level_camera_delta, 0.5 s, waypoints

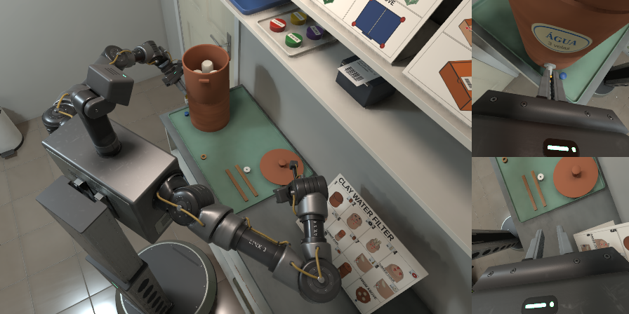R 177 1059 607, -17 87 47, 94 0 34, 26. L -240 1204 1265, 55 77 -33, -52 0 -85, 4. Base. Camera 1317, 1 81 58, 100 -1 0

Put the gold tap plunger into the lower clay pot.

R500499500500501499500 L500512500500500500496 B500500500
